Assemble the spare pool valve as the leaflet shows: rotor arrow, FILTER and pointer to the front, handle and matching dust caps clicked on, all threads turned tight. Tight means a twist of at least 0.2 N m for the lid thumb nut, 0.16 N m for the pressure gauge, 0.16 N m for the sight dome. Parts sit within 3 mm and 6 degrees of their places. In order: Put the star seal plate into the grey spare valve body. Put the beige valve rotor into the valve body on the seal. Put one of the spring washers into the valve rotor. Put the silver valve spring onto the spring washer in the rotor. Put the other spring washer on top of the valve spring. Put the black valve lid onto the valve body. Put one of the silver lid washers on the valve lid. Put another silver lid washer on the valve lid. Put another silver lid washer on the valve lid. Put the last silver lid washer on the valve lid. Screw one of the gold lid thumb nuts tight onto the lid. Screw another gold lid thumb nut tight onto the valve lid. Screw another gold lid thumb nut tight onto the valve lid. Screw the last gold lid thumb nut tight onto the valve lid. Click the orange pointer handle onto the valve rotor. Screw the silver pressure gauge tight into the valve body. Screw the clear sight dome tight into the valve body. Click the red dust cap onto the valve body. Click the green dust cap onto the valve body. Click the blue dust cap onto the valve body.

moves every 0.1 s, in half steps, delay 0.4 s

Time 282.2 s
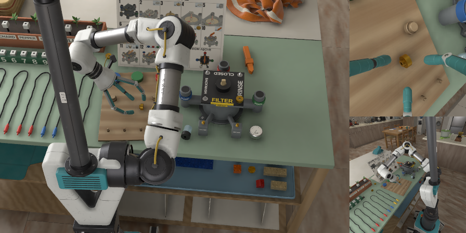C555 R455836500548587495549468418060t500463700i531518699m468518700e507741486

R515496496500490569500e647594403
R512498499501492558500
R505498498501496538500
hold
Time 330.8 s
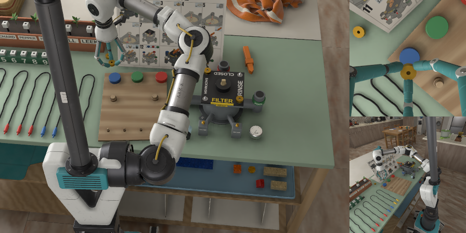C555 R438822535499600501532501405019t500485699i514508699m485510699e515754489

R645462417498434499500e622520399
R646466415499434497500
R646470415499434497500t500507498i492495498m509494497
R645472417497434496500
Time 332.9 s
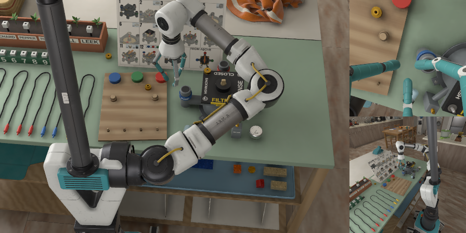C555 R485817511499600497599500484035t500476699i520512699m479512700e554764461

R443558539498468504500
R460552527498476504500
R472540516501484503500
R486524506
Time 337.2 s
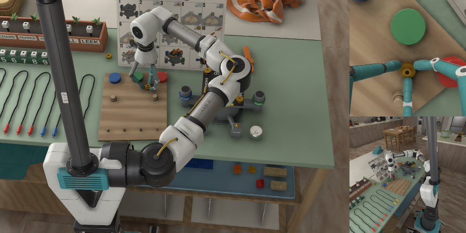C555 R465845526497600492597505522021t500483699i515508699m486508699e539775480

R482454491505508489500
R474466485513516477500
R465480481522524464500
R461488479532532453500
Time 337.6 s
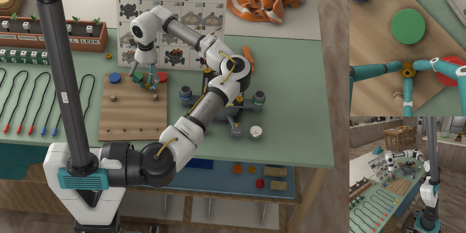C555 R465841526498600492598504521020t500484699i514508699m486508699e539773480

R457494479540536446500t500511497i484493494m517489493
R455498478547540445500t500513496i482491493m519488492e372418544
R455502478551538445500t500515495i480490492m521486491e350408538
R456502476558538446500m522487491e323392525
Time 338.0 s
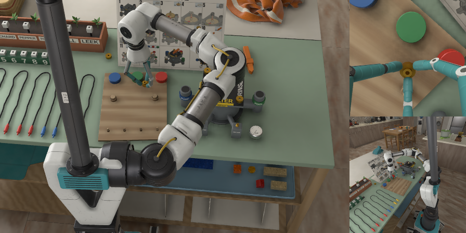C555 R461838524514599501599486510020t500484699i514508699m486508699e531766484

R460504478559536447500
R461508479562534450500t500511497i484492494m518489493
R463512480565530454500i484493494m517489493
R465514481566526456500t500510497i486494495m516490494
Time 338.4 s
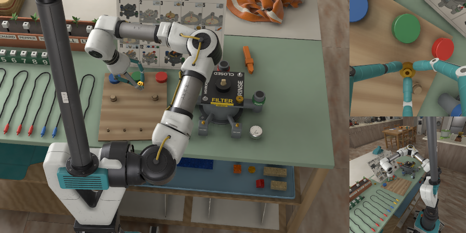C555 R456837522550583523586455477019t500484698i514508699m486508699e507752491

R469514482561520461500e300486476
R471516486552514467500
R478516490537508478500i486493495
R485520490t500511497i485493495m517490494
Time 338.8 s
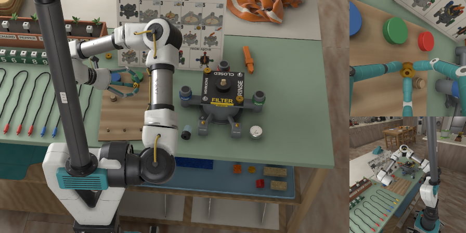C555 R453838520572559537568448449020t500484699i514508699m486508699e476748494

R495518497508502497500t500510497i486493495m516490494
hold
hold
hold
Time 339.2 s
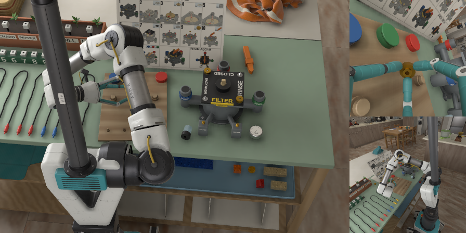C555 R449839519582537543557453433020t500484699i514508699m486508700e452748490

hold
R499500497
R499504497
R501508498
R500512500
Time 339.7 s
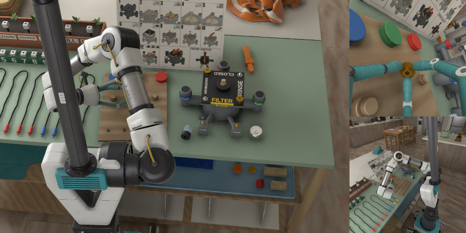C555 R449840519582536543557453432020t500484699i514508699m486508700e451749490

R498512499
R498512499
R499510497
R499510497m517491493
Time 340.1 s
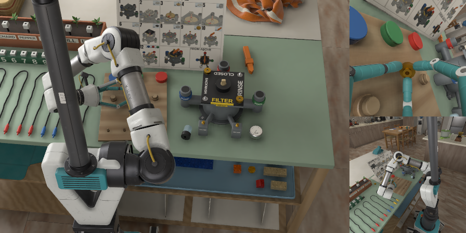C555 R449842519582536543557453432020t500484699i514508699m486508700e451750490

R499508497
R499496497t499512497i483493494m517489493
Rm515487493
Ri481494493
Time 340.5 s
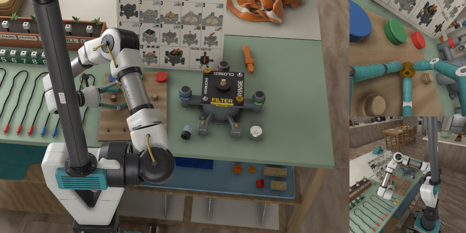C555 R449844519582536543556453432020t500484699i515508699m487509699e451752491

hold
hold
R498498499
Rt500507498i490496497m512493496
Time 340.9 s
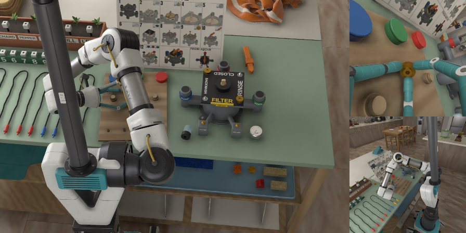C555 R449844519582537543557453432019t500484699i514508699m487508699e451752491

Rt500505498i493498498m510494497
Rt500504499i494498499m508495498
R497500496t500503499i496499499m507495498
R495500496m506496498
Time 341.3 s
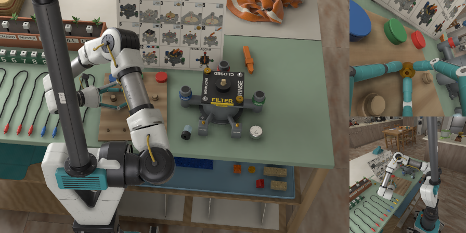C555 R449844519582537543557453432020t500483699i514508699m486508699e451752491

R494500495
R494500495
R494502495t500502500m505495498
R494502495i495499499m504495498
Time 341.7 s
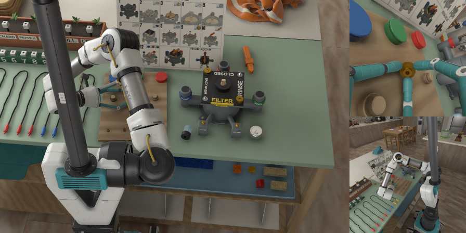C555 R449844519582537543557453432021t500483699i515509699m486509700e451752491

R493502497
R493500497i495500498m502494498
hold
hold
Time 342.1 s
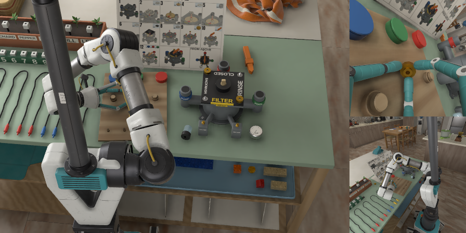C555 R448844518582537543557453432021t500483699i516509700m487510700e450752491

Ri495500499
hold
hold
R495498496t500501499i497500499m501496499
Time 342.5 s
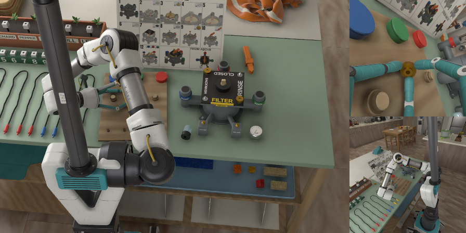C555 R448844518582537543557453432022t500483699i516509699m487510700e450753491

Rt500501500i499500500m500499500
R495496496t500499500i501500500m499500500
Rt500498500i501501500m498501500
R495494497t500497500i502501500m498501500
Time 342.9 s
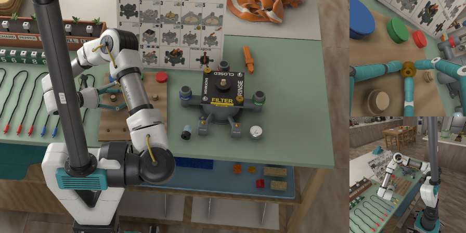C555 R448844518582537543557453432022t500483699i516509699m487510700e450753491

R493492497t500497500i502502500m497501500
R489490495499500502500t500494500i505503500m492503500
R485490490498500504500i503502500m493502500
R479488488497500505500
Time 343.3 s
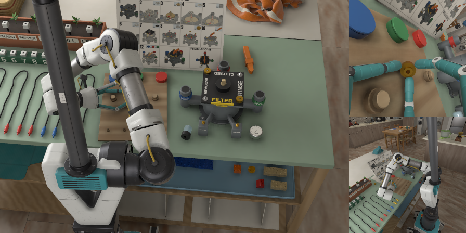C555 R448844518582537543557453432025t500481699i518510699m486511700e449752490

R476486486497500507500t500499500
R481488489m500499500
R488492492m500499500
hold
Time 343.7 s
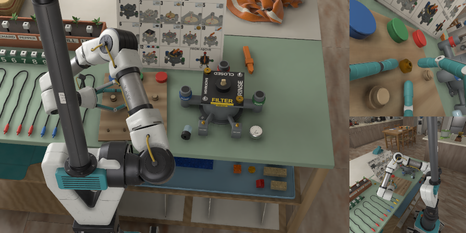C555 R445843516581539543558454433038t500475699i522512700m478513700e449751490

hold
hold
R502478501
R507462503501500503500
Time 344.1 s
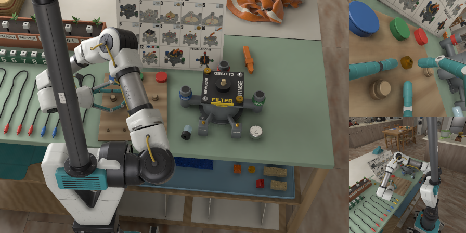C555 R443842515581541543559454433037t500475699i522512700m478513700e449750490

R514460507499502515500
R519470507497506530500
R522480509494510548500e614446500
R522482509492514563500e640436490
R524482510489518573500e665444485
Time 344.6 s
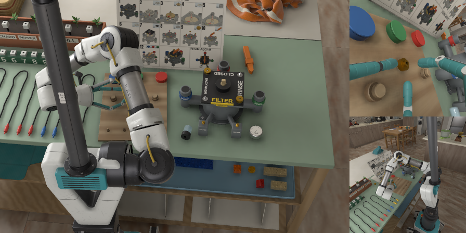C555 R444838516580543543559456433037t500475699i522512700m478513700e452747489

R524484510487520578500e698482490
R527486513484524579500e716518490
R529488514482526578500e715542482
R531490515480528577500
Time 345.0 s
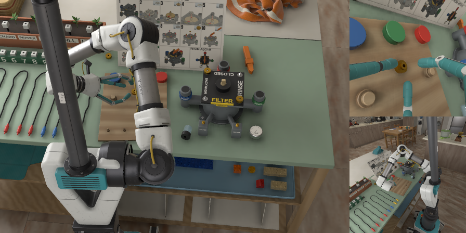C555 R447836517565567535566473430037t500475699i522512700m478513700e473737488

R530492512477530575500
R527496513475528570500
R527498513476526564500
R523502513481522549500
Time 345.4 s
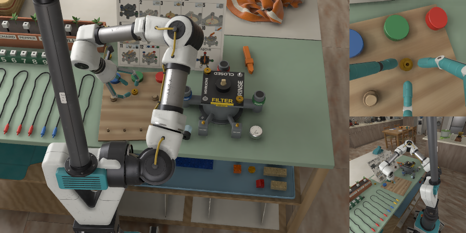C555 R450837519528594518561497421037t500475699i522512700m478513700e508741485

R518506509485516535500
R509504504
R504502502496504509500
hold
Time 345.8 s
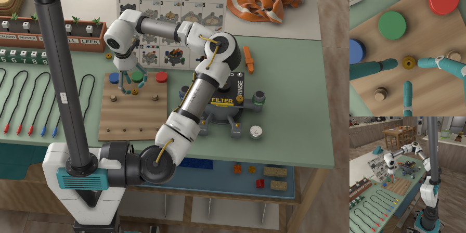C555 R452837520496600503549505413037t500475699i522512700m478513700e532753478

hold
hold
R496502498
R495506497
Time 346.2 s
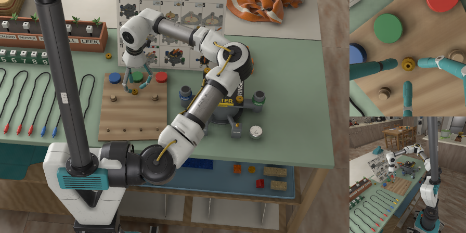C555 R453838520490599501546505411037t500475699i522512700m478513700e537757476

R495510497
R495512497
R496512498
R497512496
R499512497
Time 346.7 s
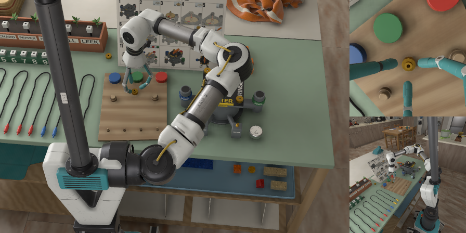C555 R452839520490599500546505411037t500475699i522512700m478513700e537758477

R499512497
R498514499
R498514499
R498514499e499504502
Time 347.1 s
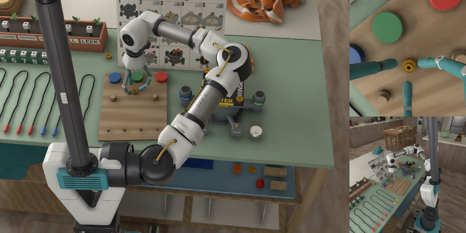C555 R452841520490599500546505411037t500475699i522512700m478513700e537759477

R498512499
R498508499
R499506497
R499504497
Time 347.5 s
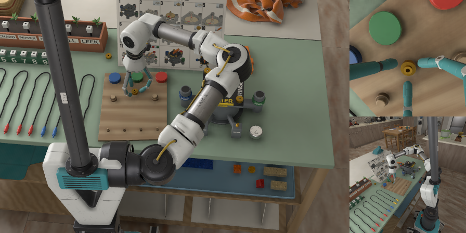C555 R452844520490599500546505411037t500475699i522512700m478513700e537760477

R498498499
Ri501501501
hold
hold
R497498496
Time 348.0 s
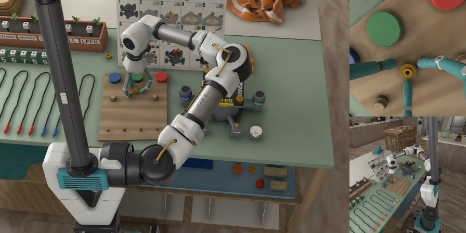C555 R452845520490600501546505411037t500475699i521512699m478513700e537759478

hold
Rt500503500i498499500m504498499
Rt500504500i496498500m505497500
Rt500504500i495498500
Rt500504500i496498500m504498500
Rt500504500i496498500m505497500
Rt500504500i496497500m505497500
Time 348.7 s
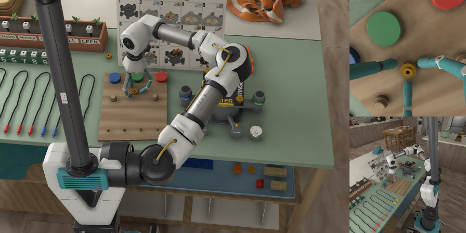C555 R452845520490599501546505411035t500477699i522512700m480512699e537759478

Rt500504500i496497500m504497500
Rt500503499i495497498m505497498
Rt500509497i487493495m513493495
Rt500515494i480489491m520489491
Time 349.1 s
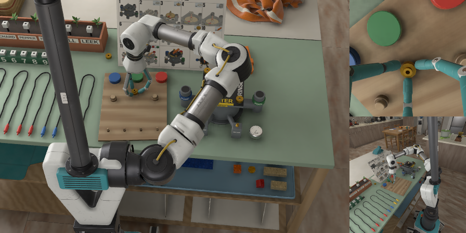C555 R452845520490599501546505411023t500482699i516509700m485509700e537759478

R499492497t500516494i479489491m521488490
R499474497m521488491
R496458494499500497500i479488491
R490462488500500487500i480488492
R482472482500500473500m520491492
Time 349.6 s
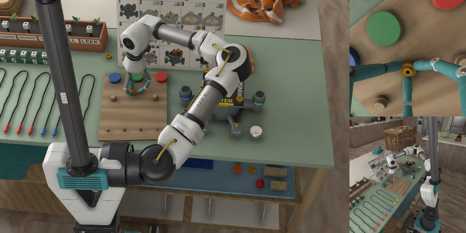C555 R452845520490599501546505411019t500484698i515509699m487507699e537759478

R476486481498500454500
R474494485497500438500
R473500487496500425500m520493492e320444564
R475502488497500419500
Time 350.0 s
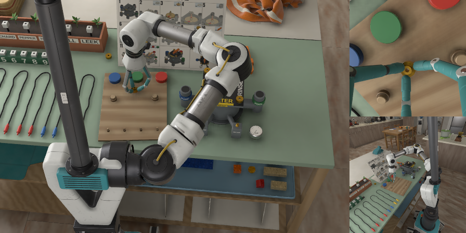C555 R452840519493600500546503411016t500487697i514508699m487504698e533755479

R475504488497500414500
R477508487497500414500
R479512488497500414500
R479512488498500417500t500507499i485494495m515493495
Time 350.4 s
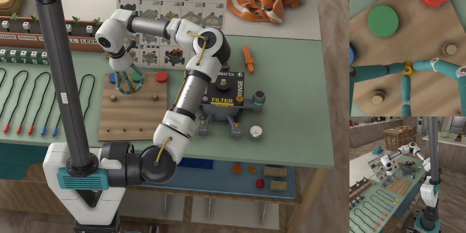C555 R450839517533594498543483412016t500487697i514508699m487504698e507746488

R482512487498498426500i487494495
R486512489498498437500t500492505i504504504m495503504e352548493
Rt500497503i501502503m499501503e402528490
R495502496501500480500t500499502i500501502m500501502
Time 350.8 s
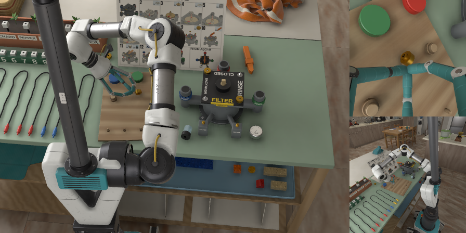C555 R450839515569572496532465412000t500494695i505502696m496502695e473749494

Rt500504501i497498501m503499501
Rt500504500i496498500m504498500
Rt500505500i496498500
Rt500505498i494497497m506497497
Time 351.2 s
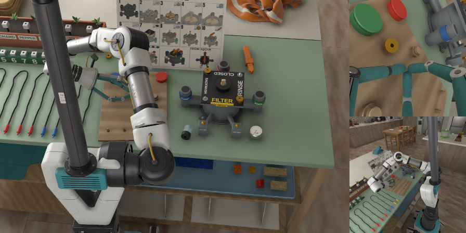C555 R449839514589546496519455413004t500490699i507504699m494503699e454755493

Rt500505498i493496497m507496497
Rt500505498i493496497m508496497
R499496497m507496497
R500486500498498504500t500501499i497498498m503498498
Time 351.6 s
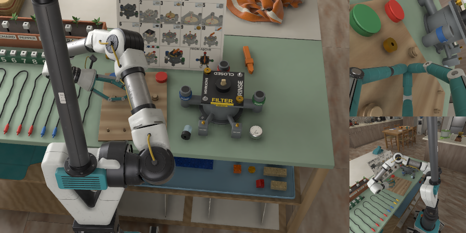C555 R449839514589545496519455413000t500494700i505503700m495503700e454755493

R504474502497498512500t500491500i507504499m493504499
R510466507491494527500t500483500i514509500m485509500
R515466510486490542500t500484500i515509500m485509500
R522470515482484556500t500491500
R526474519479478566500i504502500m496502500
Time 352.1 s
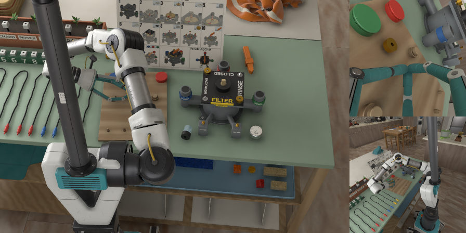C555 R449838514588547496520455413002t500492699i506503699m494503699e455753492

R529480523480474573500
R532484525481472575500
R533490523486470575500
R533496523488468574500
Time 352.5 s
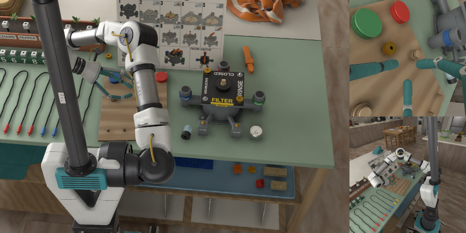C555 R451835516576565497536455418034t500476699i520512699m480512699e475744492

R532500522492468572500e681544452
R531504519494470566500
R525508517498476555500
R518512513500482540500
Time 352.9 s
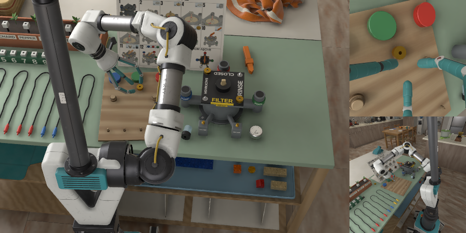C555 R454835520542591499565469431035t500476699i521512699m479512699e507744487

R509510509
R503506504501494512500
hold
hold
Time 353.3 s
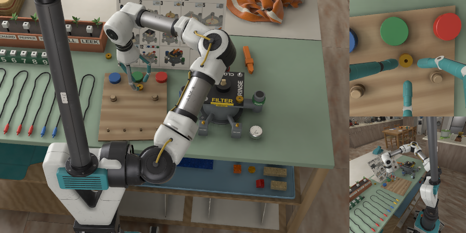C555 R457837524507600500582494444035t500476699i521512699m479512699e530752480

hold
R496510498
R495522497499502497500
R495534497
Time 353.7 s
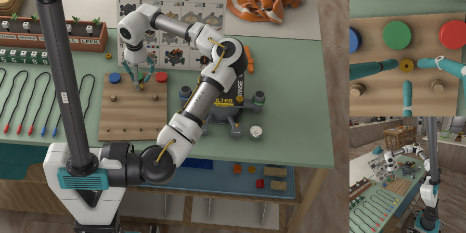C555 R458838525500600500585500447035t500476699i521512699m479512699e533755478

R496538498
R498528499500500500500
hold
hold
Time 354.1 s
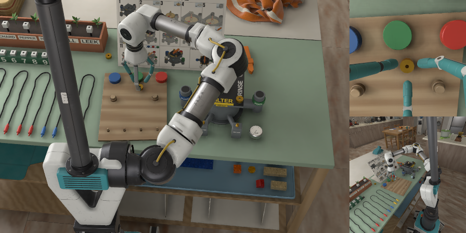C555 R457841525500600500584500446035t500476699i521512699m479512699e533756479

hold
hold
Rt500504500i496498500m504498500
hold
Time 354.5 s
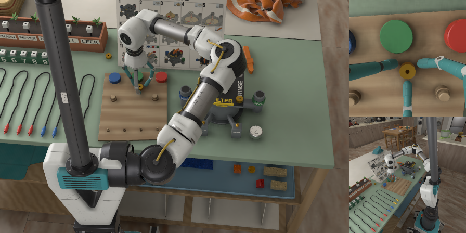C555 R457845525500600500584500446035t500476699i521512699m479512699e533758480

Rt500504500i496498500m504498500
Rt500504500i496498500m504498500
Rt500504500i496498500m504498500
Rt500504500i496498500m504498500
Rt500501500i499499500m502499500
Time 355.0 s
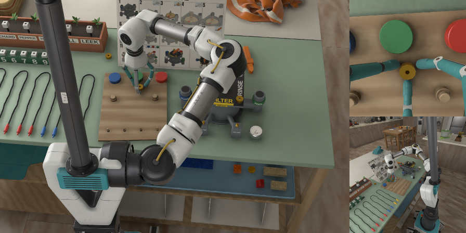C555 R457845525500600500584500446028t500480699i518510699m482510699e533758480

Rt500505498i493496497m507496497
Rt500510497i487492495m513492495
Rt500512496i485491494m516491494
Rt500512496m515491494
Rm514491494
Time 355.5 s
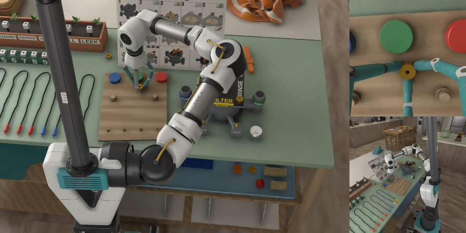C555 R457845525500600500584500446022t500483700i515509700m485509700e533758480

R499494497
R499488497
R500474496
R503458495
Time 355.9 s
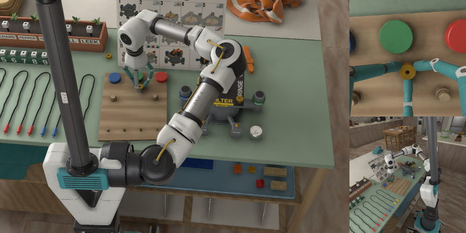C555 R457845525500600500584500446019t500484699i514508699m487509699e533758480

R517440488500494500500e518478477
R538428476500488500500e538472458
R566418461500478500500e559476442
R589416445500472500500e578486422
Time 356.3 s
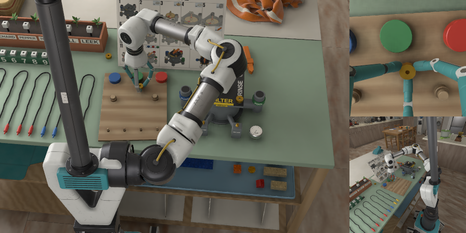C555 R458842525500600500584500446019t500484699i514508699m487508699e533757479

R606418438500468500500
R616420432501468498500
R619426429499468497500i486490494m513490494
R623432431499468497500
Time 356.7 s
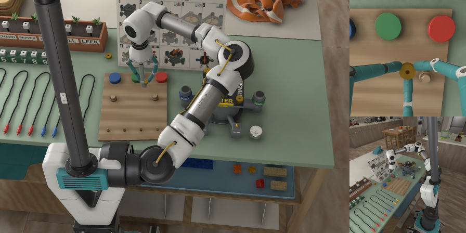C555 R469828519500600500590500457019t500484699i514508699m487508699e541752471

R624436429498468499500
R623442426498468499500
R616452430498470499500
R607464436499472497500
